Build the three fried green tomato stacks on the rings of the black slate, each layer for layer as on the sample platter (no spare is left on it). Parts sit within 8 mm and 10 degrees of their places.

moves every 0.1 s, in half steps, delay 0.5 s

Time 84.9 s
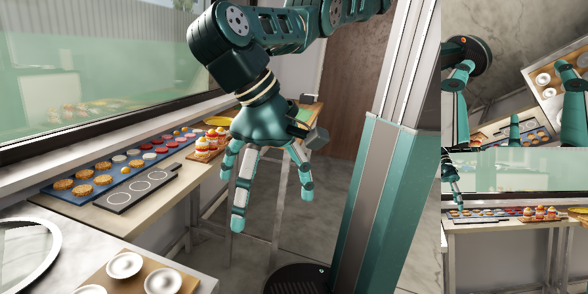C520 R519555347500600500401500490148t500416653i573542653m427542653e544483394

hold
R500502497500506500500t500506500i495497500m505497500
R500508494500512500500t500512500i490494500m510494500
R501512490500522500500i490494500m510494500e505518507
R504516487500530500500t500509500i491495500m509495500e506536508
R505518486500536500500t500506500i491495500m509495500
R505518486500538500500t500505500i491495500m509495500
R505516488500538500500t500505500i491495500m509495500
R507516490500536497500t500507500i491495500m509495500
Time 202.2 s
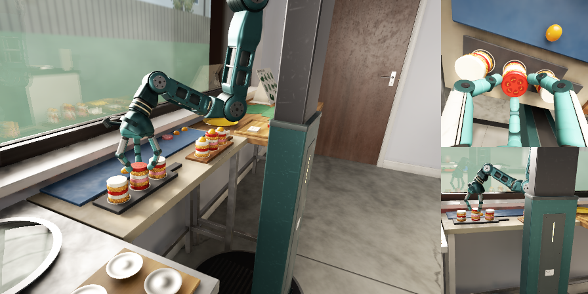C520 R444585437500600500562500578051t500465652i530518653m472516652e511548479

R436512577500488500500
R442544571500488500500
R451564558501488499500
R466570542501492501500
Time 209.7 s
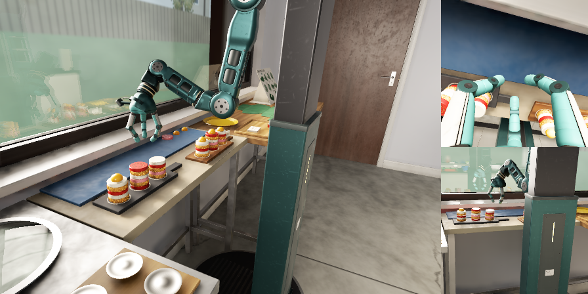C520 R436582493500600500568500573043t500470652i526515653m474515653e507547487

R519512611503508500500
R519512611503508500500
R519512611501510499500
R519514611501508499500
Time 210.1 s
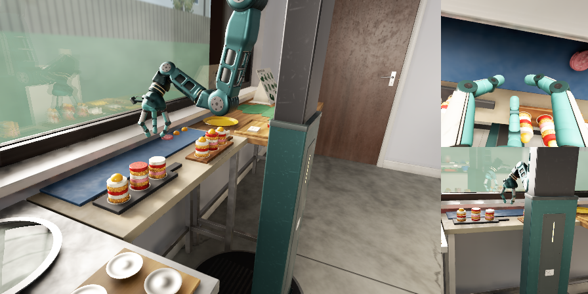C520 R440584516500600499572501569043t500470652i526515653m474515653e505546493

R519514611500508500500
R519516611501508501500
R519516608503508500500
R518518591501508499500
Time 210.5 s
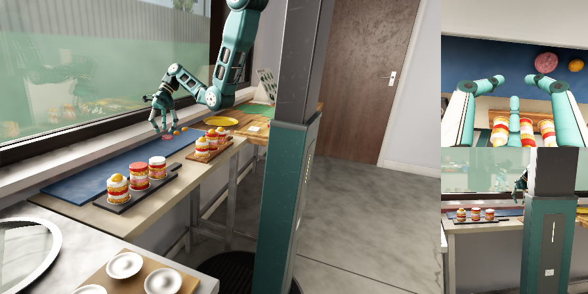C520 R444587539500600499576500564043t500470652i526515653m474515653e501544503

R512518570
R506514538
R502504513
R500500500
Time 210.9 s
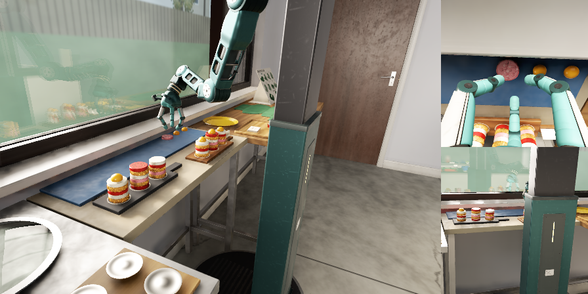C520 R448590562500600499580501560043t500470652i526515653m474515653e498538517

hold
hold
R500520500i499499500m501499500
R500540500i499500500
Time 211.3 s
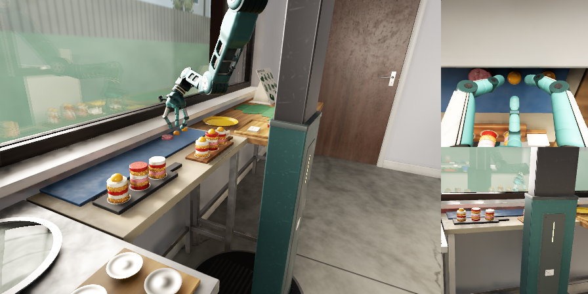C520 R450593571500600499581500558043t500470652i526515653m474515653e497534524

R501542499
R500528500
R500514500
hold
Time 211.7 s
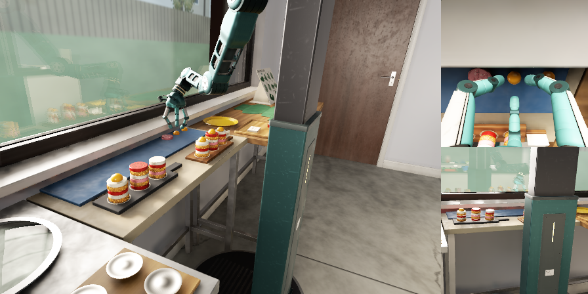C520 R450594571500600500581500558043t500470652i526515653m474515653e497534524

hold
Rt500502500i498499500m503499500
Rt500508500i493496500m507496500
Rt500509500m507496500
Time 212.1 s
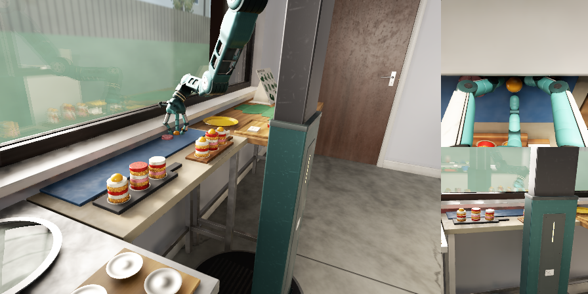C520 R450600571500600499581500558042t500470652i525514652m475515653e496534525

Rt500503499i495497498m505497498
Rt500504498i493496497m507496497
Rt500504499i493496498
R499498499i495497499m505497499
R499488499
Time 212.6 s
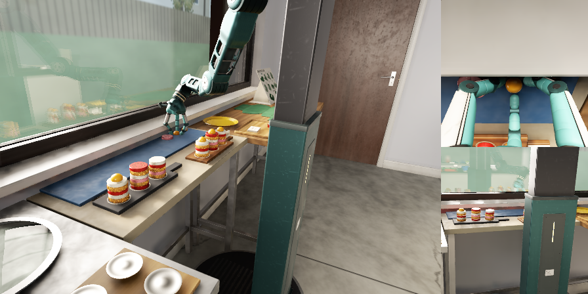C520 R450600571500600500581500558031t500476652i521512653m480512653e496534525

R498478493t500503499
R496464478
R492460455
R487466424500498500500
